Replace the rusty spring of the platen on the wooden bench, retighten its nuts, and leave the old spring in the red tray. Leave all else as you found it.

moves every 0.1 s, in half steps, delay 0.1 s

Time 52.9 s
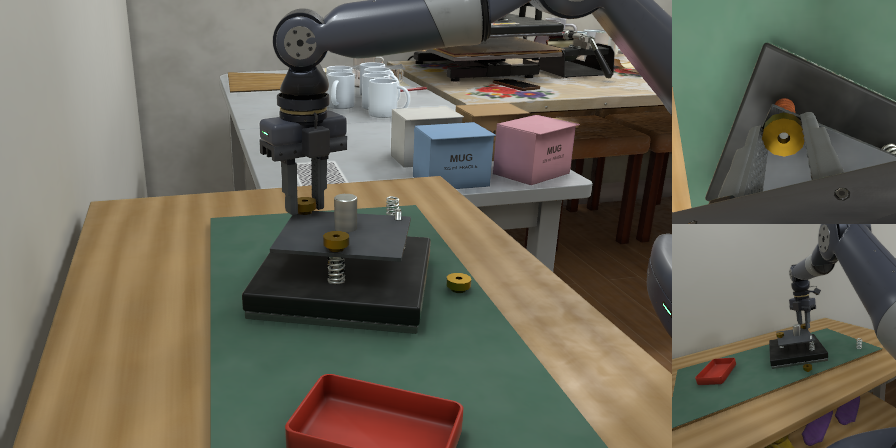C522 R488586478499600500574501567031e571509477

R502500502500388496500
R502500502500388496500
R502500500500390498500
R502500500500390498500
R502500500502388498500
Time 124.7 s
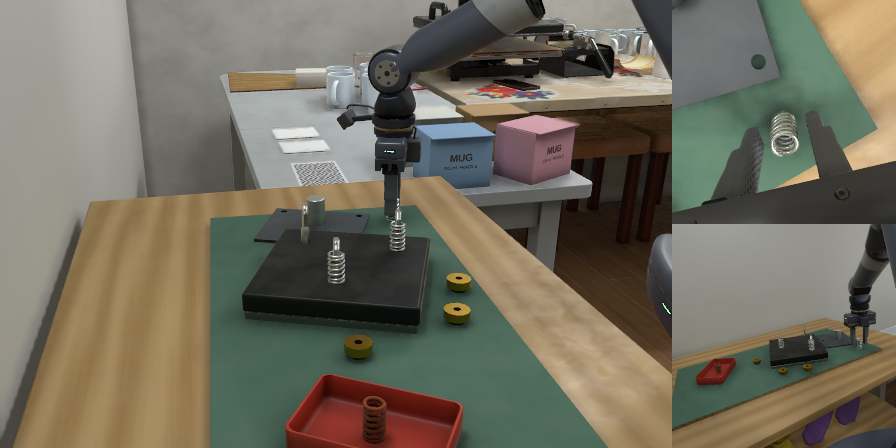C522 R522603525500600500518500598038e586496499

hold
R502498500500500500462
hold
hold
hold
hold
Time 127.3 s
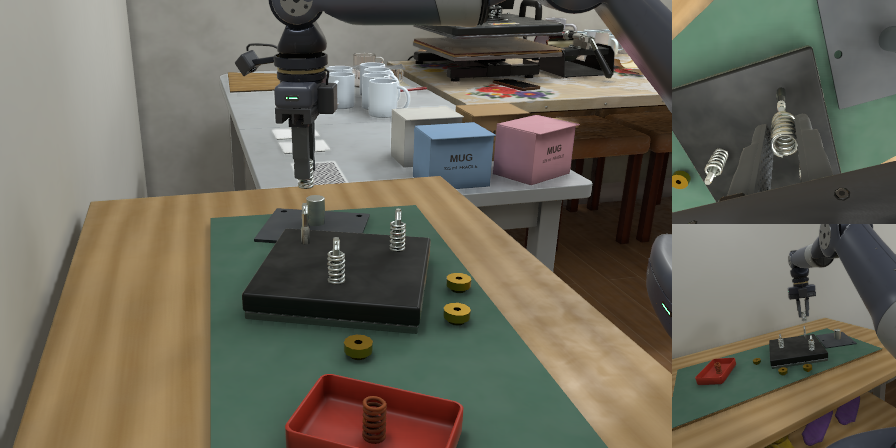C522 R488573478500600500517500598021e572507477

hold
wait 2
R502512502
R502526502
R502530500
R502524500
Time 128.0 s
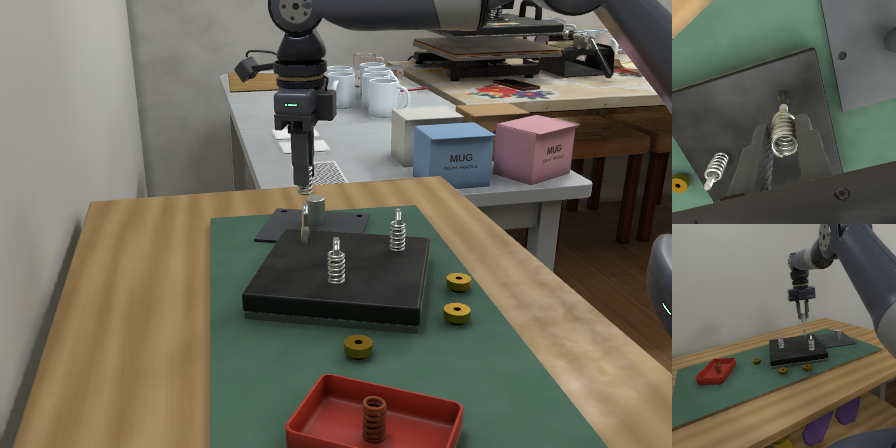C522 R488577478501600500517500598021e572508477

R504526500
R504530502
R502538502
R502546500
R502544500
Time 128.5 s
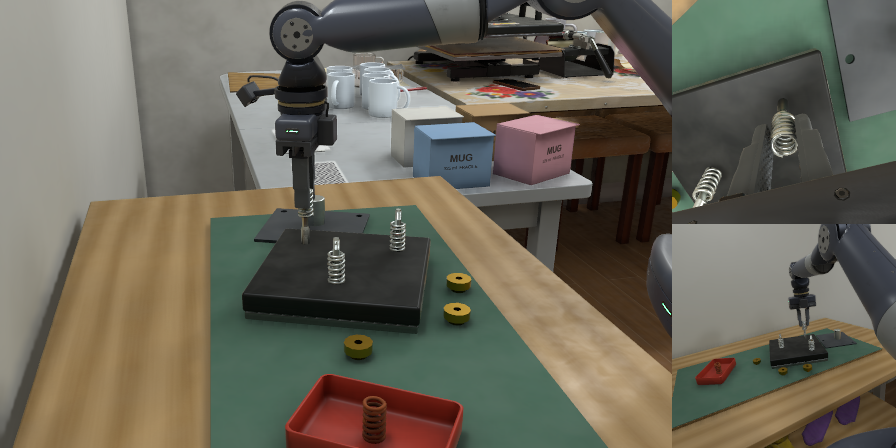C522 R488586478501600500518500598021e570510477

R502538500500500502500
R502528502
R504520502
hold
R502504500
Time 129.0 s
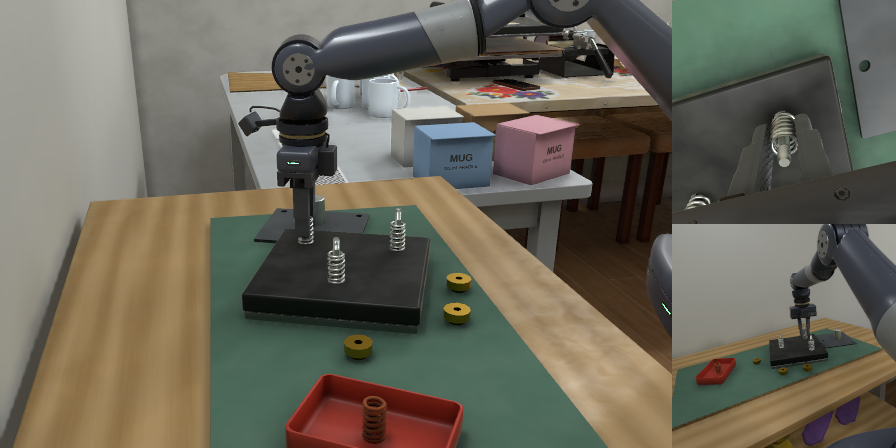C522 R488594478499600500518500598021e569511477

hold
hold
R502504500500500500521
hold
hold
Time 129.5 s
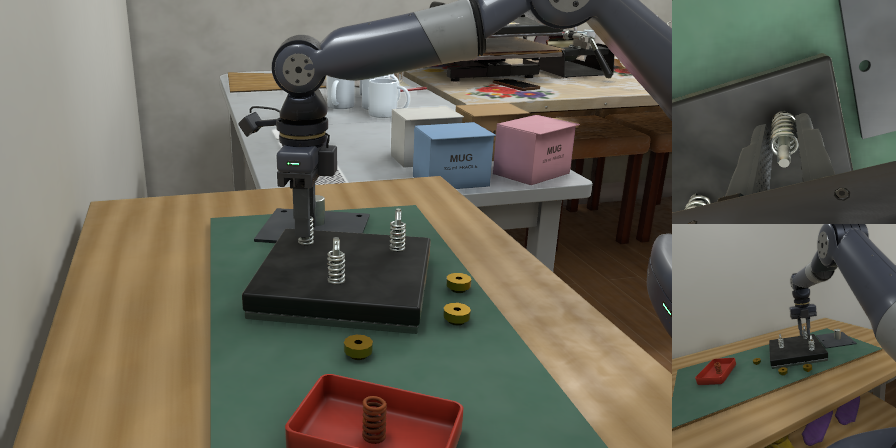C522 R488595478500600500518500598032e569512477

hold
hold
hold
R504488500
R504472500
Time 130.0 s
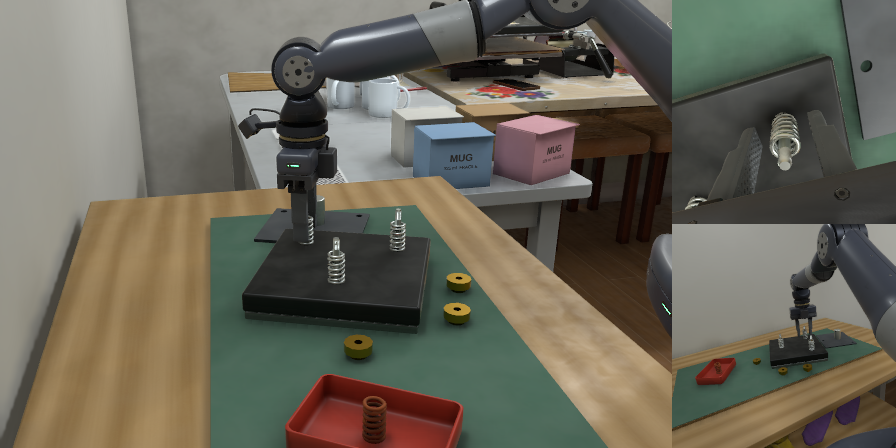C522 R488593478500600500518500598042e569511477

R502450502
R502432504
R503432512
R503444526
R505466551
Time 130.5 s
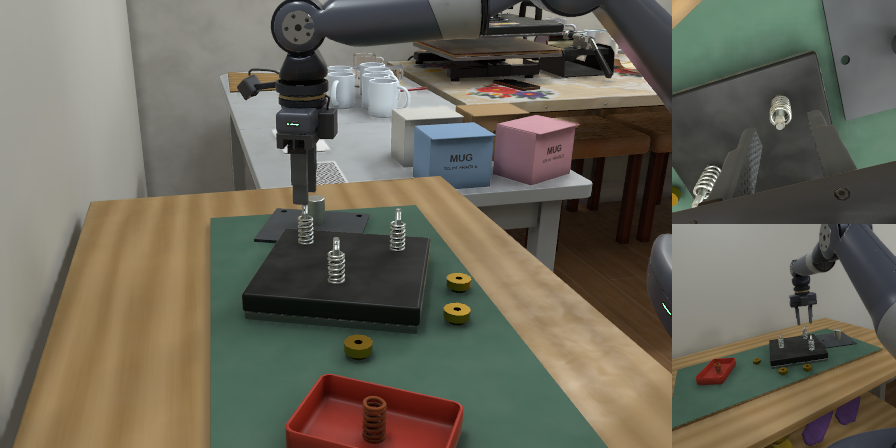C522 R488579481500600500517500598042e572508478

R506480577
R508490593
R510496600
R510504598
R509516591
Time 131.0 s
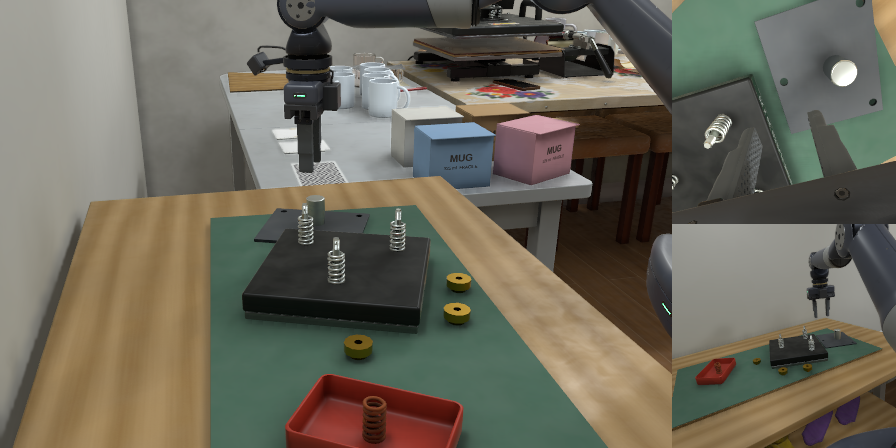C522 R490577507500600500518500598042e572509490

R506532573
R506552557
R504558535
R504552517
R501532506
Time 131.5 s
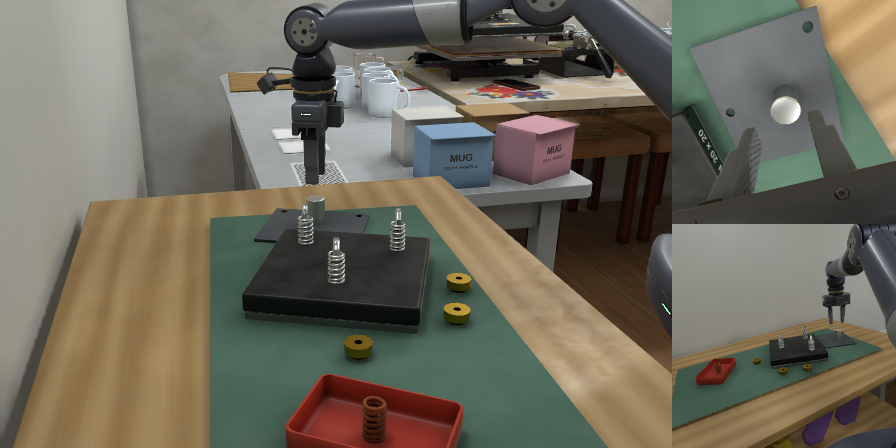C522 R490589518500600500518500598042e571514496

hold
hold
R502498498
hold
R502504500
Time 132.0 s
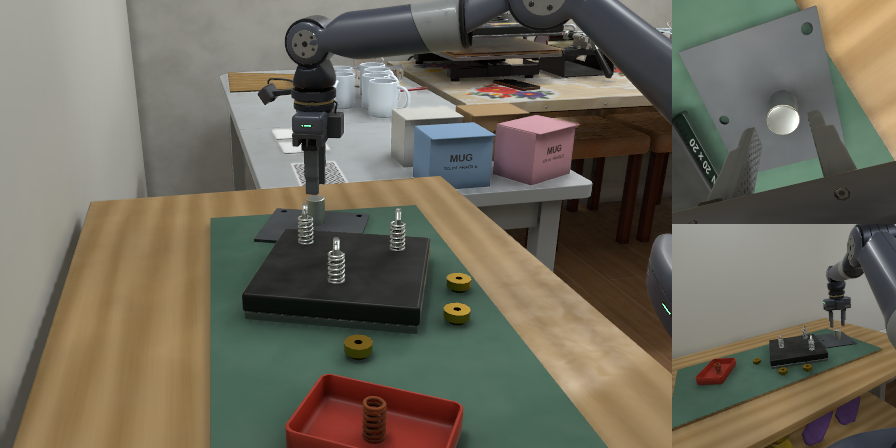C522 R490591518500600500518500598042e570514497

R502516500
R502530500
R502536500
R502538500
R502534500
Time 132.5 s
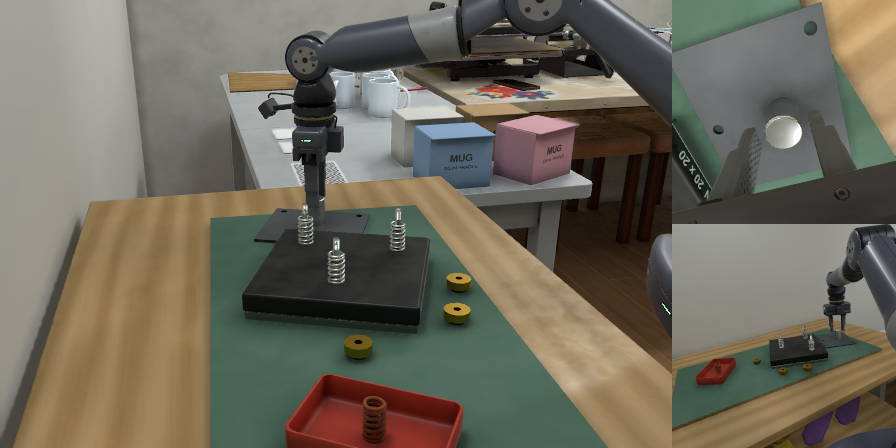C522 R490600518500600500518500598042e569517497

R502522500
hold
R502500500
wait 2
R502498500500500500460
R502498500500500500460
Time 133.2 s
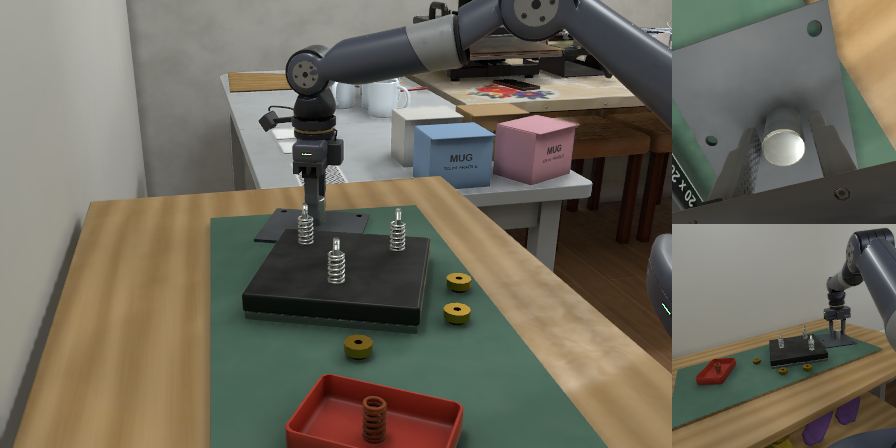C522 R490602518500600500518500598042e568518497

R502500500500500500462
hold
hold
hold
R502488500
R502468500
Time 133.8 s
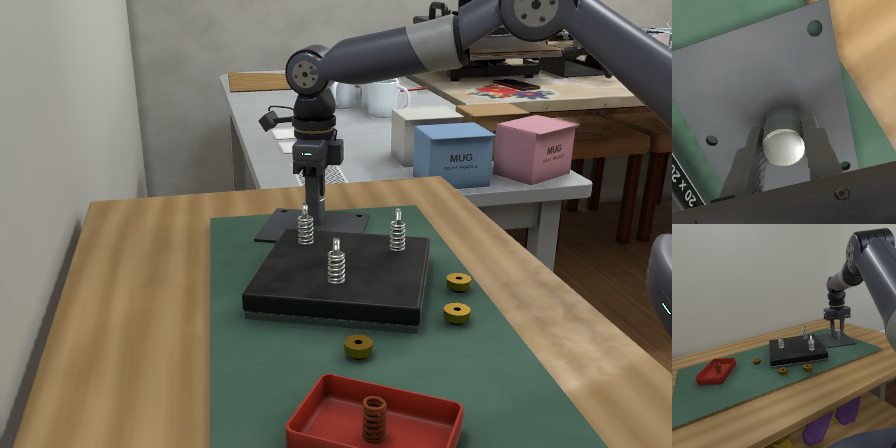C522 R490602518500600500518500598030e568518497

R502434498
R502402496
R503388490
R504392482
R507418475
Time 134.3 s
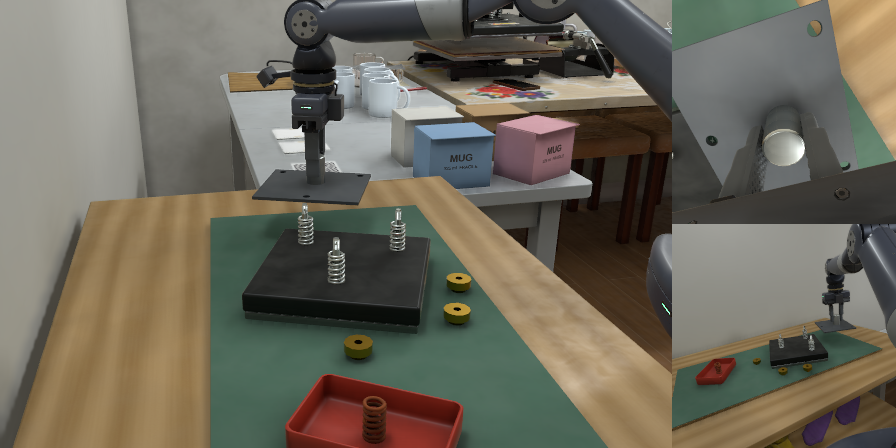C522 R491579516500600500517500598030e572511495

R509446467
R513476449
R518490425
R524494406
R527496394
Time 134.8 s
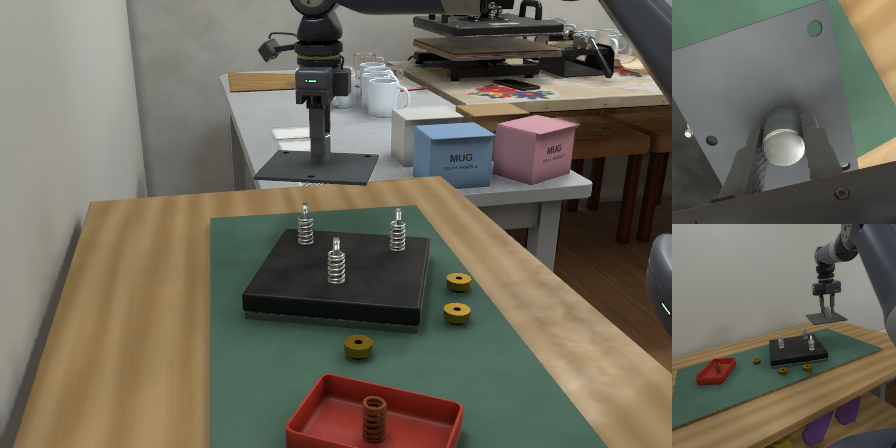C522 R495572499500600500518500598030e578502486

R527496396
R527496394
R525498398
R524504402
R520512424
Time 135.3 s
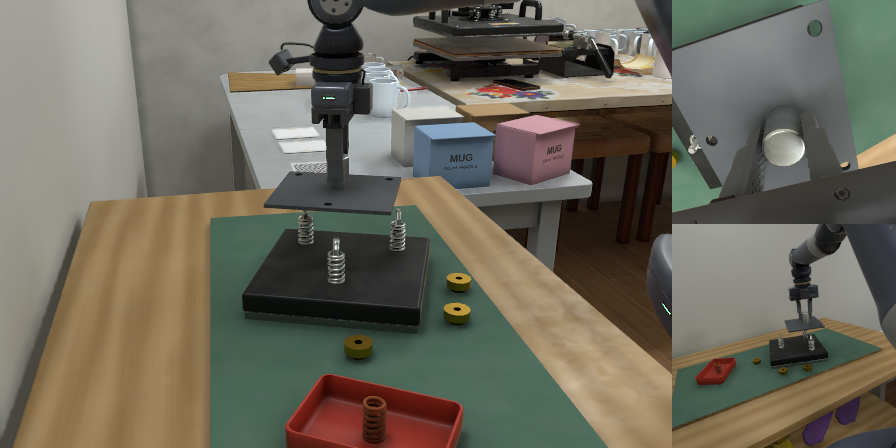C522 R501573471500600500518500598030e583495474

R513522455
R506518483
R504506496
hold
hold
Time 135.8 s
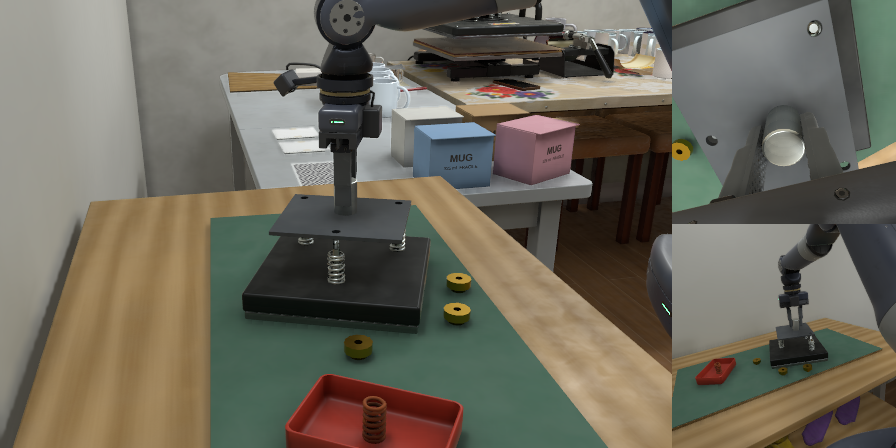C522 R503577464500600500518500598030e584495471

hold
R502502502
R500506502
R502508502
R502506502
hold
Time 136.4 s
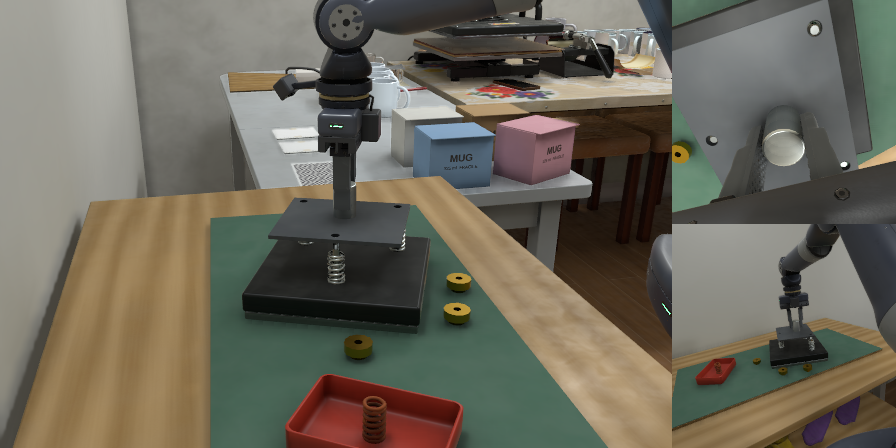C522 R502579465500600500518500598030e583496471

hold
hold
R504504500
R504514500
R502518500
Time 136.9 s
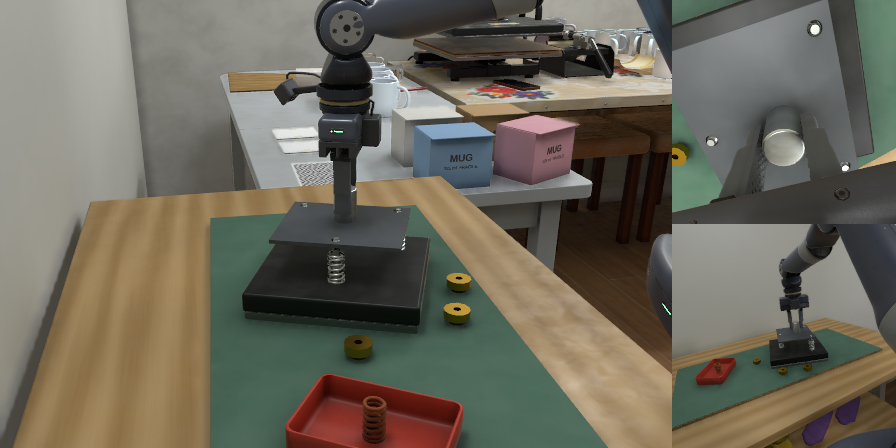C522 R502582465500600500518500598030e582496471

R502514502
R502506502
hold
hold
R502504500500500500516
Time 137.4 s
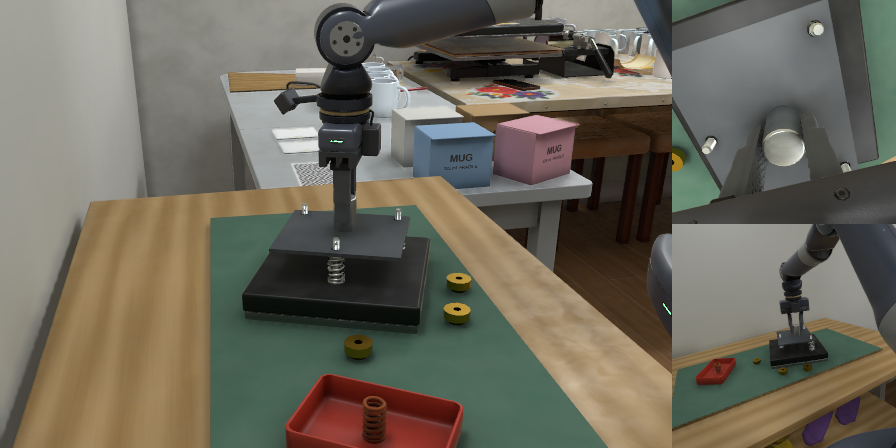C522 R502583465500600500518500598030e582497471

hold
hold
R504498502
R504486502
R502466502
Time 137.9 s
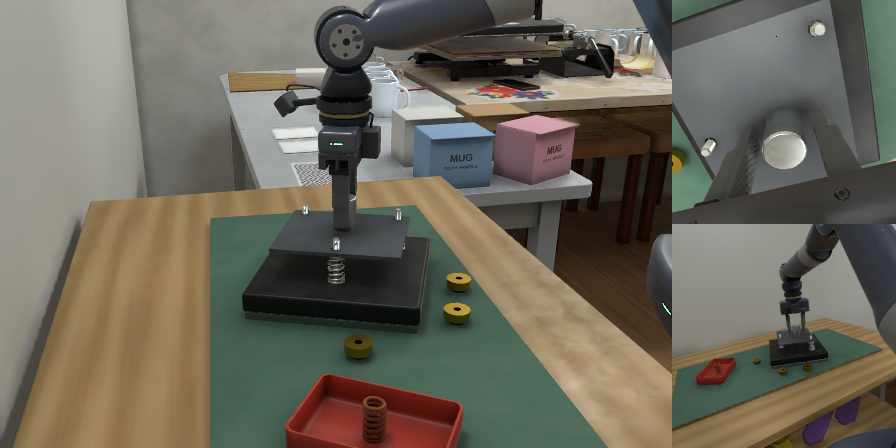C522 R502583465500600500518500598046e582497471

R502448496
R503438488
R505444468
R506464444
R508482420
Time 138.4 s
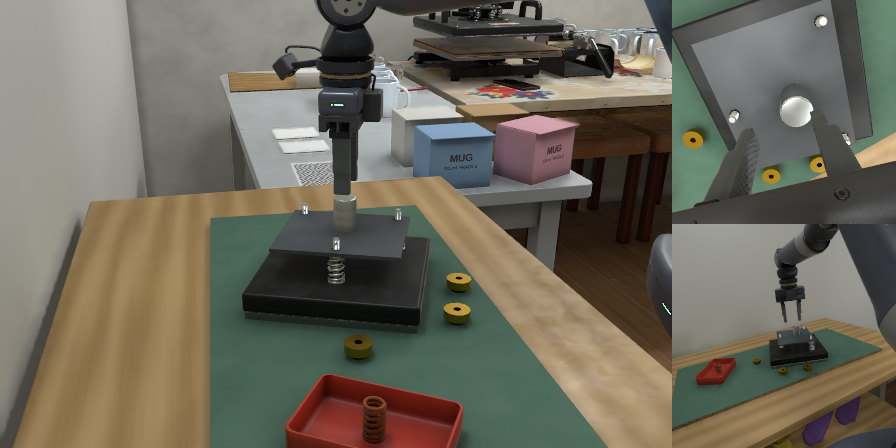C522 R503570458500600500518500598046e585494468

R508492404
R509498396
R511500393
R510504408
R508514426
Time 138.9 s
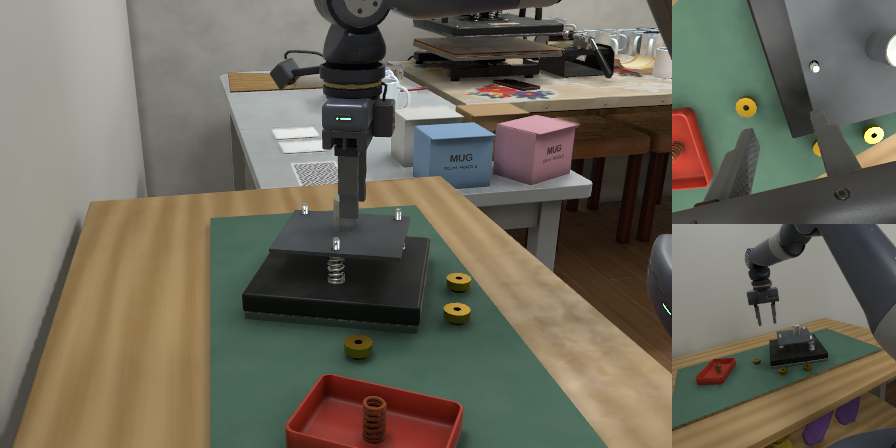C522 R505570430500600500518500598046e584497456

R506538444
R507570456
R505590470500500502500
R504600482
R503592490
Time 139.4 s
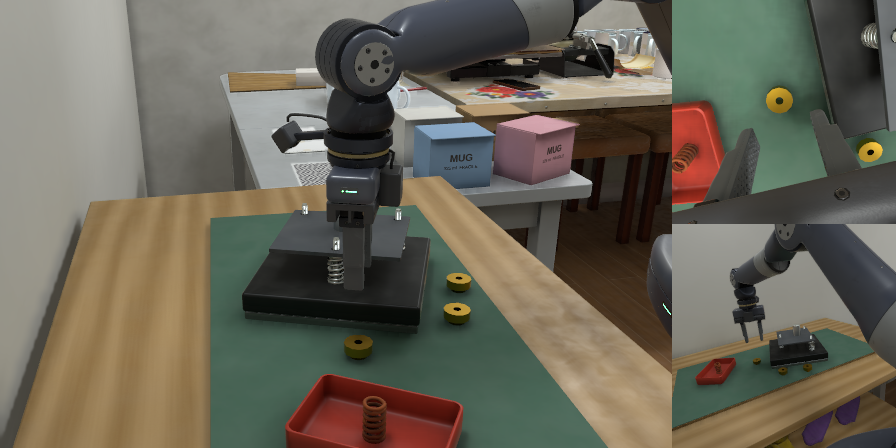C522 R506592419500600500518500598046e580504450

R502568498
R502542502
hold
hold
hold
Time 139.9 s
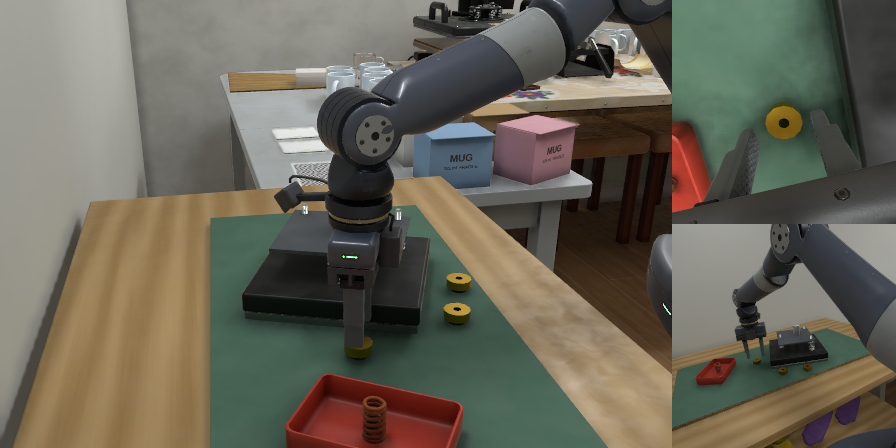C522 R506600419500600500518500598046e577507448

hold
R502512500
R502528500
R502534500
R502530502
R504518502
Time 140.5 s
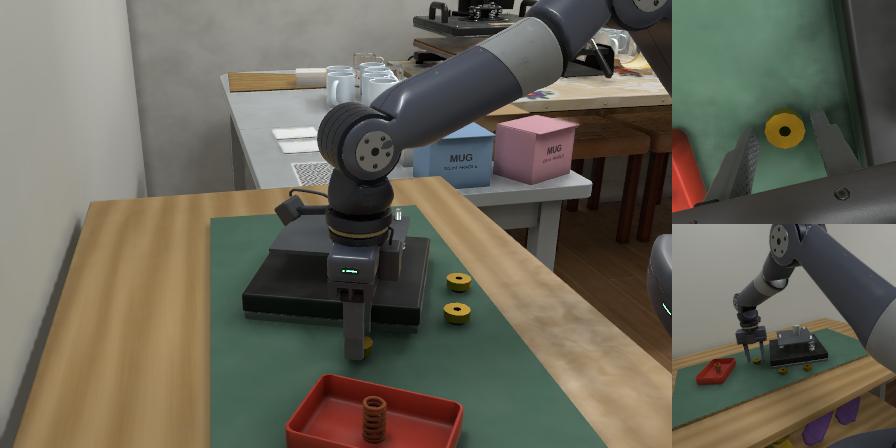C522 R506606418500600500518500598046e576510448

hold
hold
hold
R502498502500500500460
R502498502500500500460
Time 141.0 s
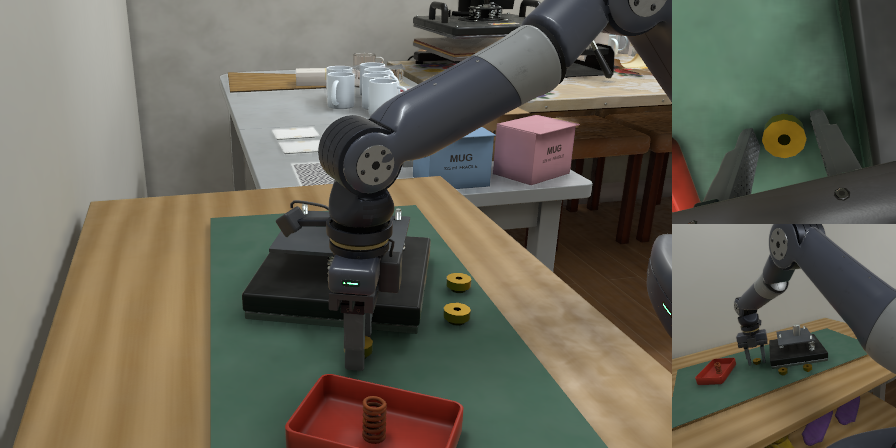C522 R506607419500600500518500598042e576510448

R502498502500500500460
R502498500500500500467
hold
hold
R502496502500498500500
R502484502500480500500
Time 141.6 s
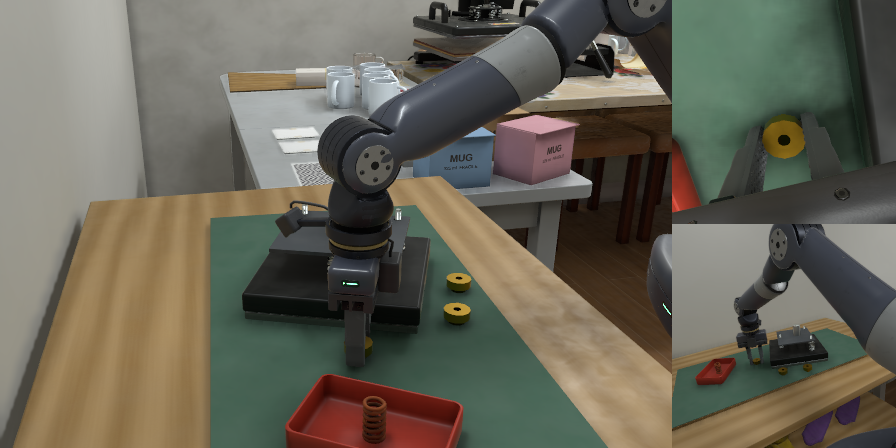C522 R506607419500600500518500598031e575511448

R502468502500456500500
R502450502498430500500
R502440504498412500500
R499438506500406500500
R499438506500404498500
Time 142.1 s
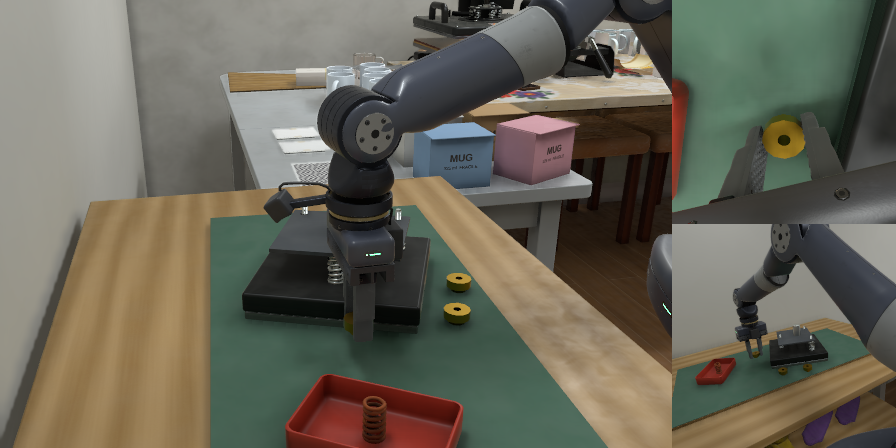C522 R506596419500600499461500592031e579506449

R501438508500400498500
R501442512500400500500
R500446516500400500500
R498448518500400500500
R498452522500400500500
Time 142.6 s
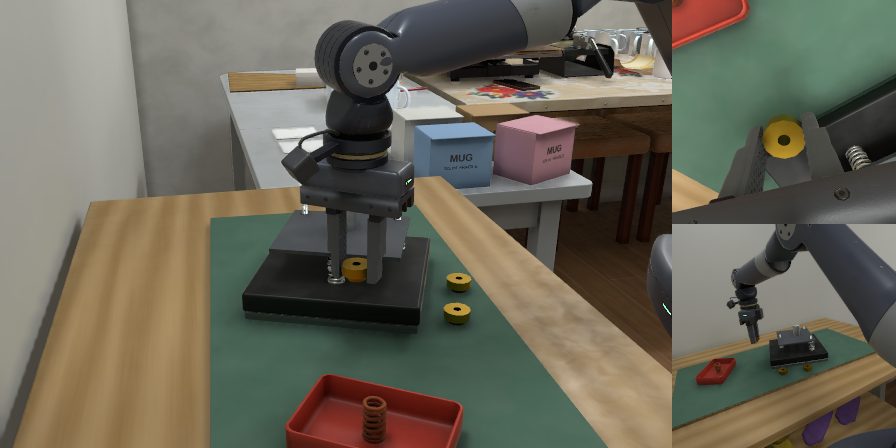C522 R505581422500600500403500524031e582501452

R495460528500402500500
R494466536500400498500
R493476544500400498500
R492486554500402500500
R489494563500402500500
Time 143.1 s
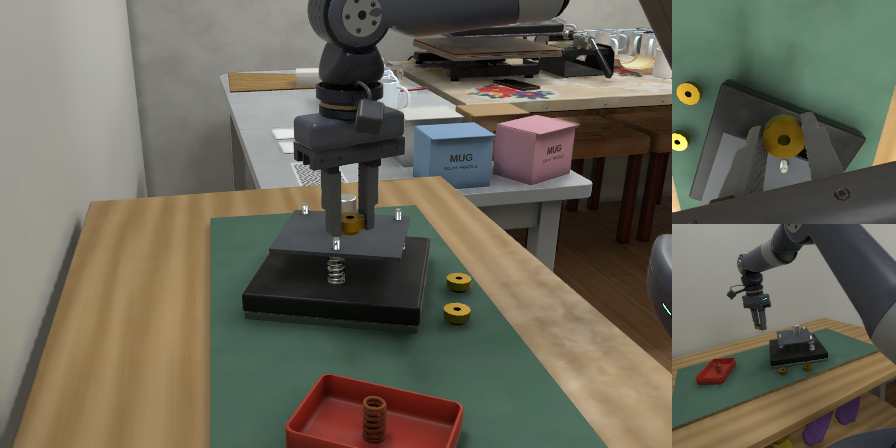C522 R503572431500600500423500437031e582499457

R489498567500400500500
R490502561500406500500
R493502550500420500500
R496504534500442500500
R500502518500468500500
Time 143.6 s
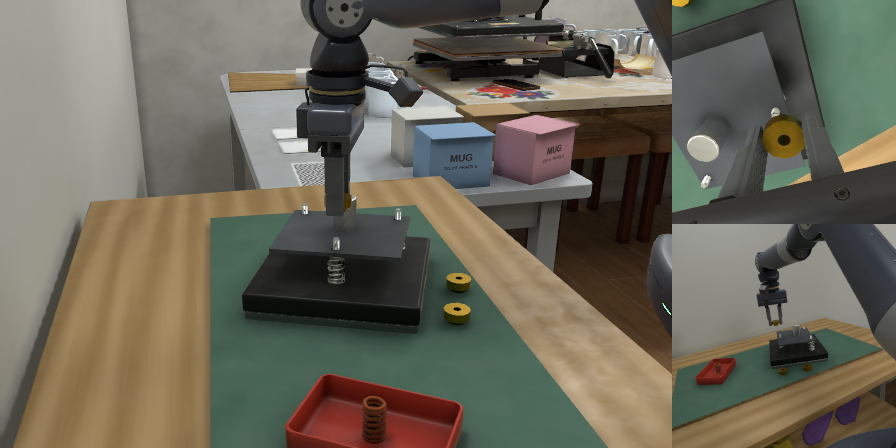C522 R500573447500600500498500400031e581498463

R501498506500488500500
hold
R502498500
R502500500
R502512500
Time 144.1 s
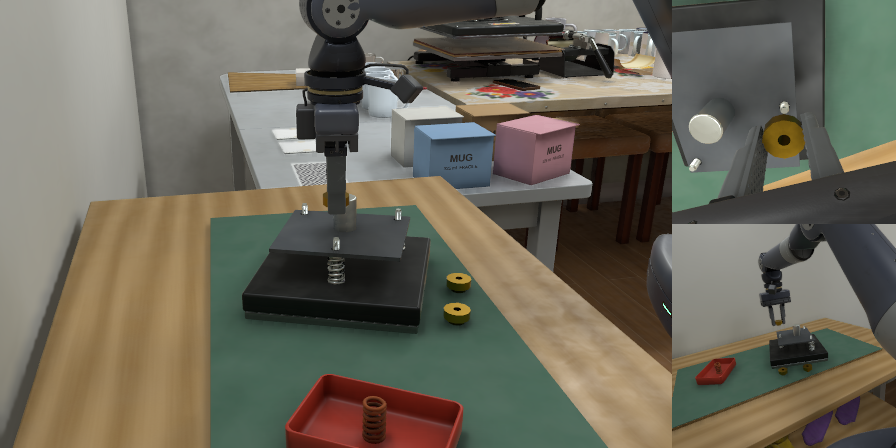C522 R499573447500600500504500400031e581499463

R502524500
R502532500
R504532502
R504526502
R502518502
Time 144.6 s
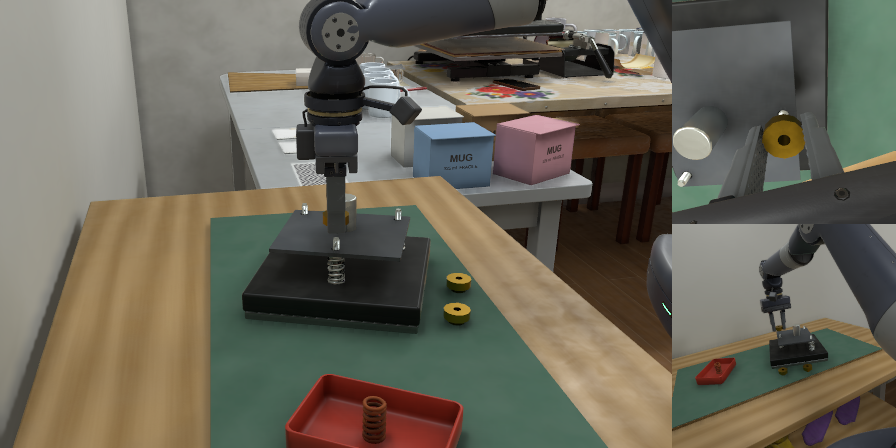C522 R499581447500600500503500400031e579500463

R502512500
R504508502
hold
R502500502
hold
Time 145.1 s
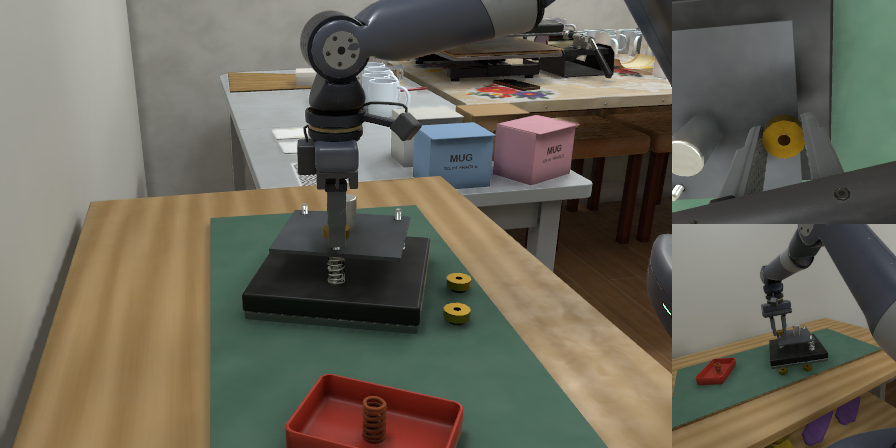C522 R499584447500600500503500400031e579501463

hold
R502506500
R502512500500504500500
R504510500500528500500
R502502500500558500500
R502502500500586500500
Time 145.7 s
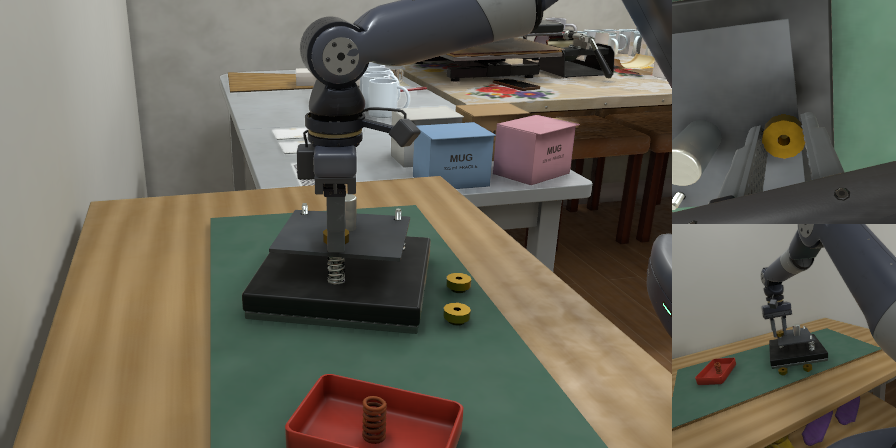C522 R499585447500600500489500401031e578501463

R502502500500604502500
R502502500500612502500
R502502500502614502500
R502502500502612502500
R502502500502614502500
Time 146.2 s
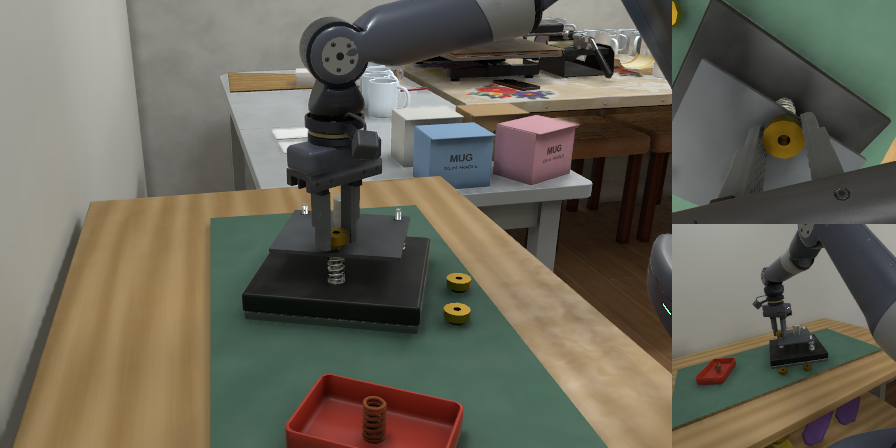C522 R499585447500600500411500453031e578501463

R502502500502612502500
R502502500502614502500
R502502500502612502500
R502502500502612502500
R502502500502614502500
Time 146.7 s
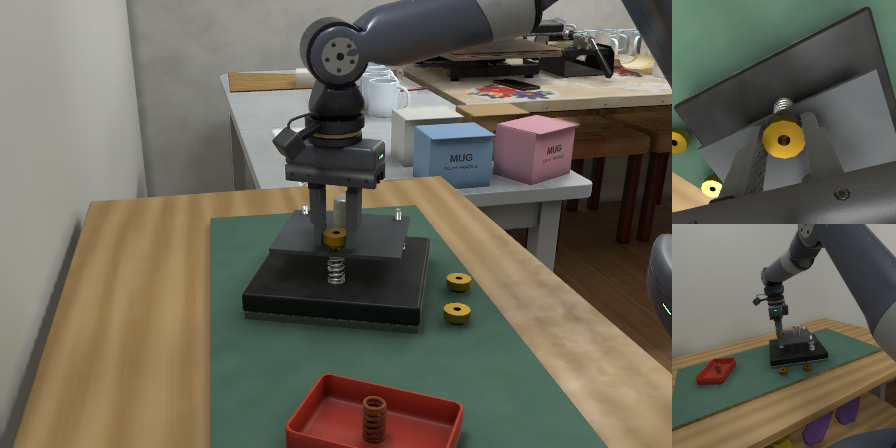C522 R499586447500600499415501553031e578501463

R502502500502614500500
R502502500502614500500
R502502500502614500500
R502502500504612500500
R502502500504612500500
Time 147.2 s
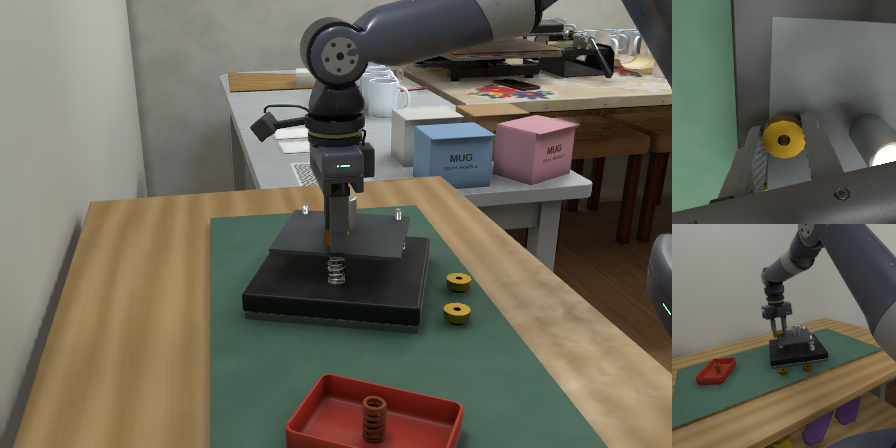C522 R499586447500600499504501600031e578501463

R502502500504612500500
R502502500502612500500
R502502500502610500500
R502502500502610500500
R502500500502612500500
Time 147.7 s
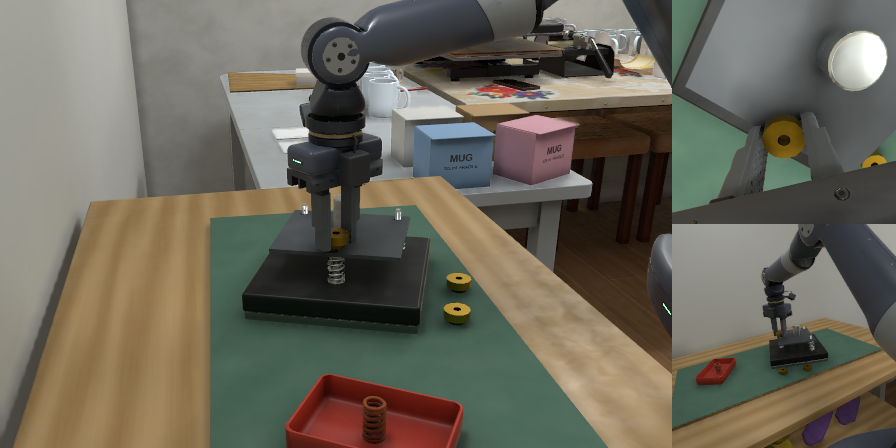C522 R499586447499600499592501539031e579501463

R502500500502614498500
R502500500502612498500
R502500500502614498500
R502500500502616498500
R502500500502612500500
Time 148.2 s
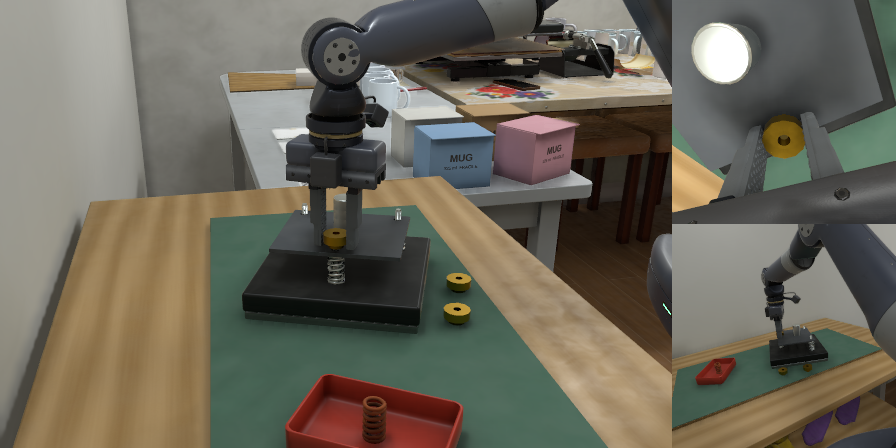C522 R499586447499600499585500447031e578501463

R502500500502594500500
R502500500500576500500
R502500500500544500500
hold
hold
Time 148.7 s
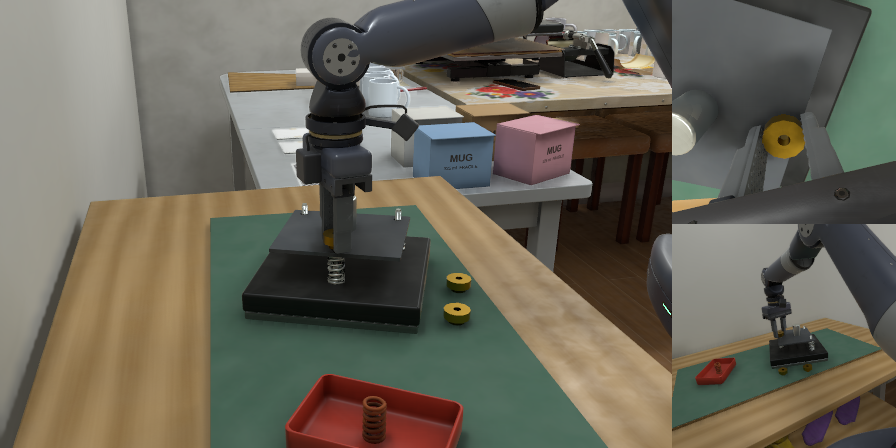C522 R499586447500600500535500406031e578501463

R502500500500500500510
R502500500500500500509
hold
hold
R504498502500496500500
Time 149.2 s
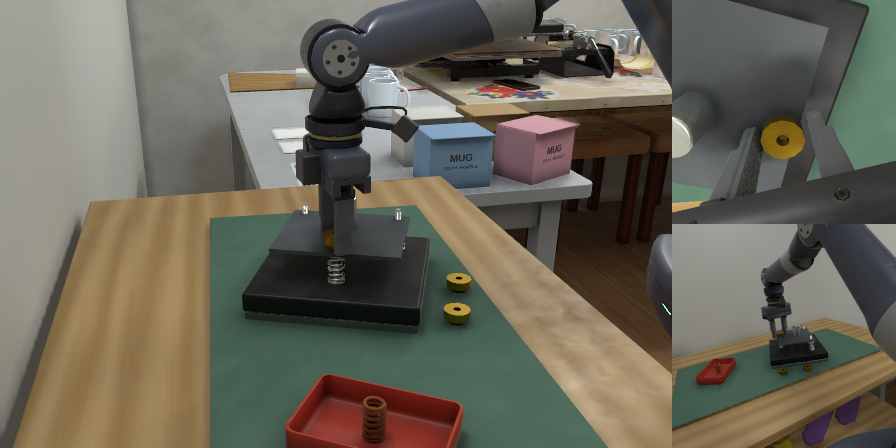C522 R499586447500600500535500406040e578501463

R504498502500472500500
R502498502500442500500
R502498500500414500500
R502498500500396498500
R504498502500388498500
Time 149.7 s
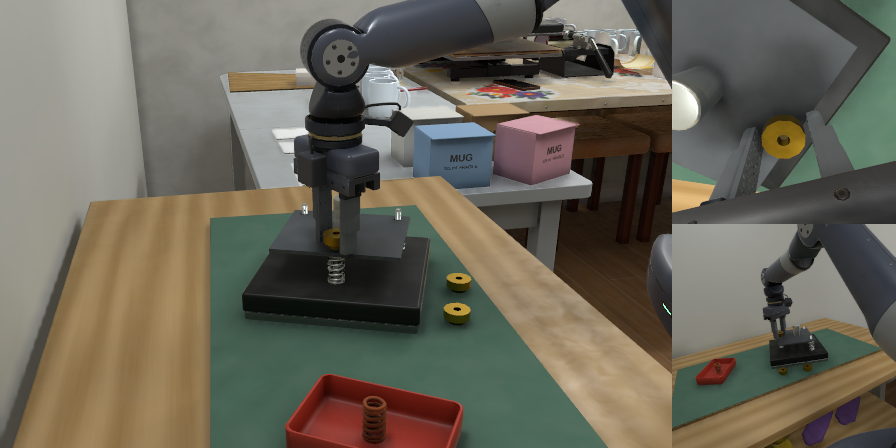C522 R499586447500600500575500434040e578502463

R504498502500390500500
R502498502498390500500
R502498500498388500500
R502498502500388500500
R504498502500388500500
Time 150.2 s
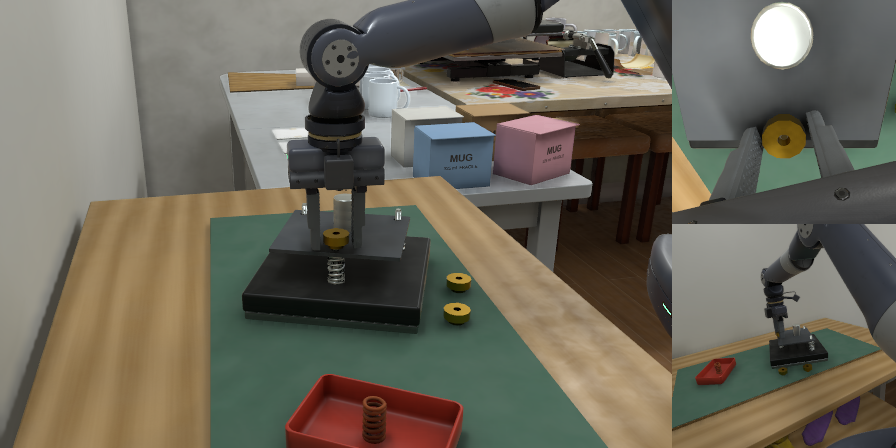C522 R499586447500600500595500532040e578501463

R502498500500388498500
R502498502500388498500
R502498502500388498500
R504498502498390500500
R502498500498388500500
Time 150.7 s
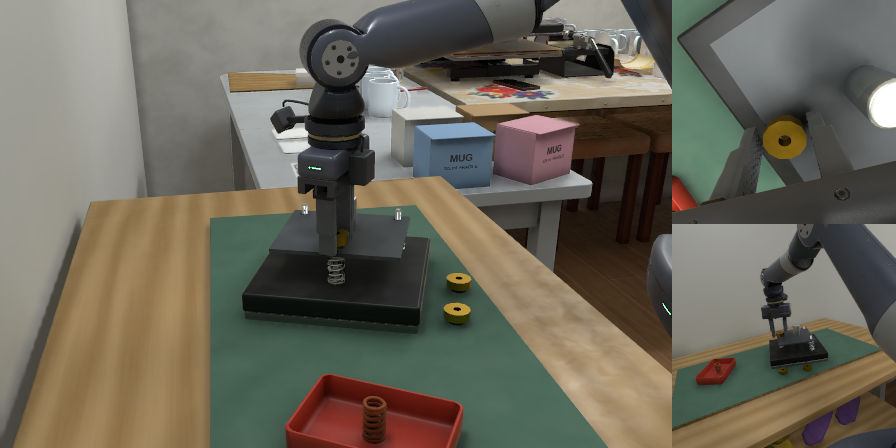C522 R499586447500600500510500600040e578501463

R502498502500388500500
R502498500500388498500
R504498500500388498500
R504498502498388500500
R502498502498390500500
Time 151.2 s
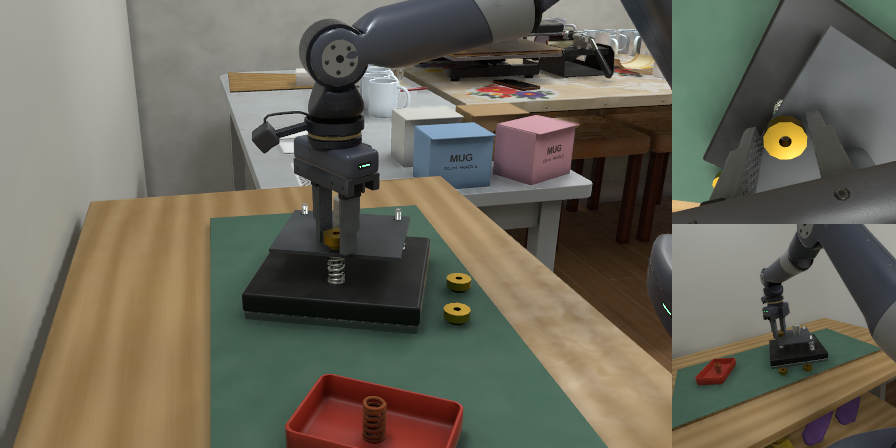C522 R499586447500600500419500558040e578501463

R502498502500388500500
R502498500500390500500
R504498500500388500500
R504498502500388500500
R502498502500386500500
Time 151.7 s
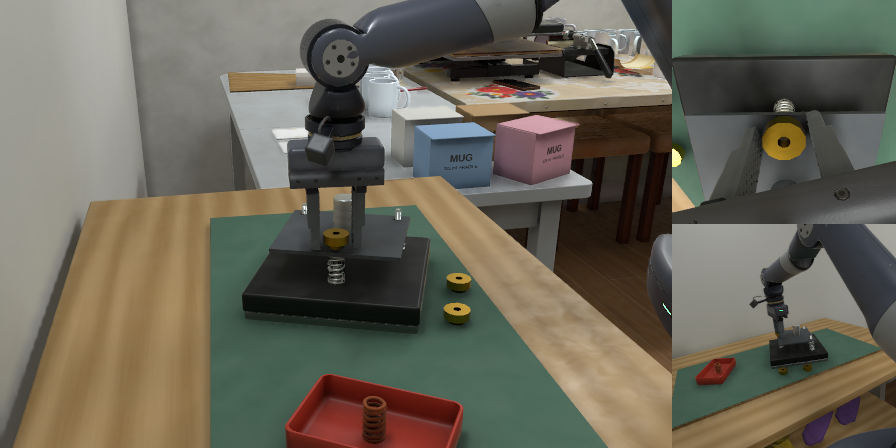C522 R500586447500600500405500469040e578501463

R502498502500388498500
R502498502500390498500
R502498500498390500500
R502498500498406500500
R504498502500426500500
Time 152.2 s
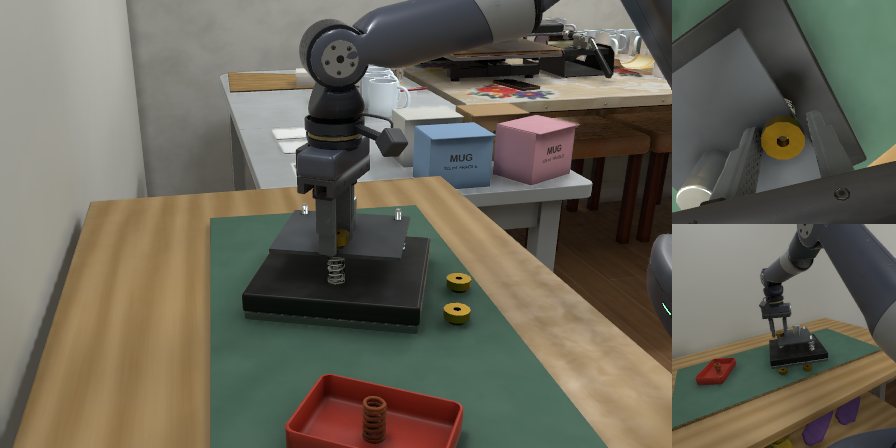C522 R499586447500600500485500401040e578502463

R504498502500458500500
hold
hold
hold
R502498502500500500460
hold
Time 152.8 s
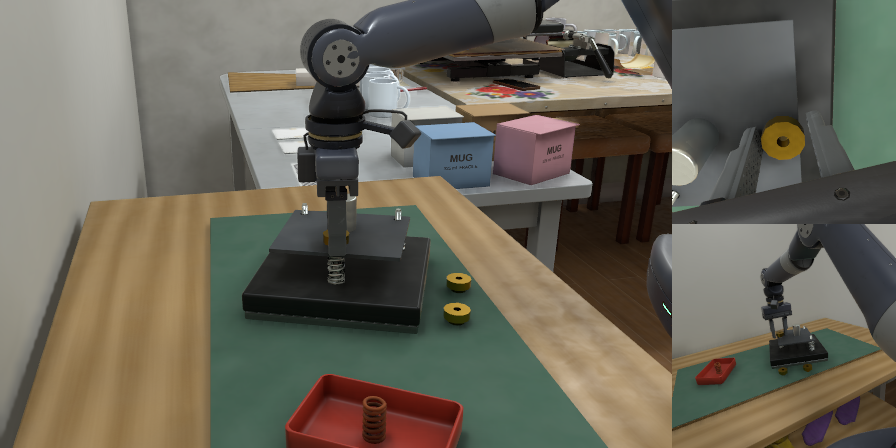C522 R499586447500600500504500400039e578501463

hold
hold
hold
hold
R502498500500516500500
R502498500500544500500
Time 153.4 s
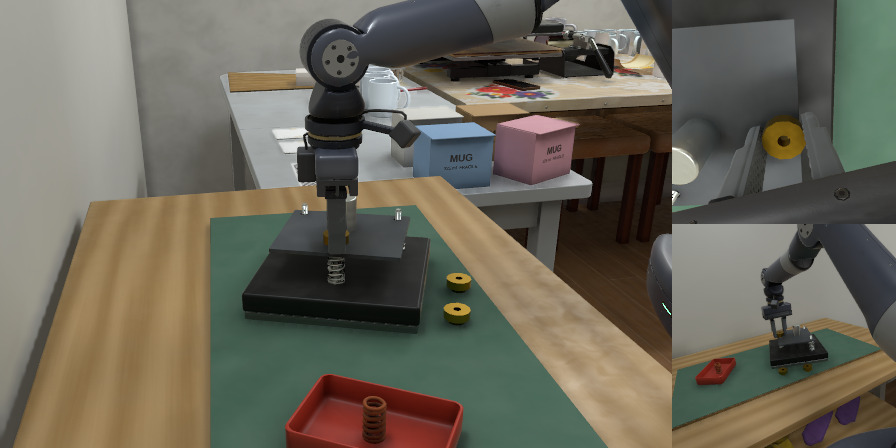C522 R499586447500600500500500400032e578502463

R502498500500574502500
R502498500500598502500
R502498500500608502500
R502498500502610502500
R502498500502610502500
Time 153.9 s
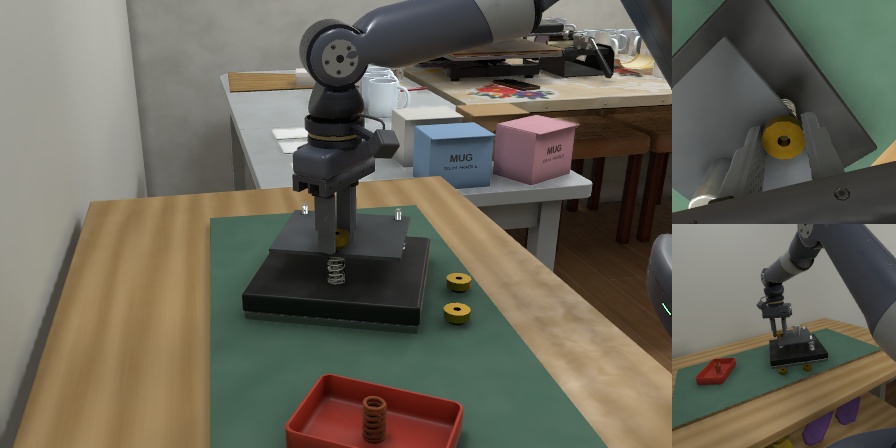C522 R499586447500600500424500436032e578502463

R502498500502614502500
R502498500502612502500
R502498500502612502500
R502498500502610502500
R502498500502610502500
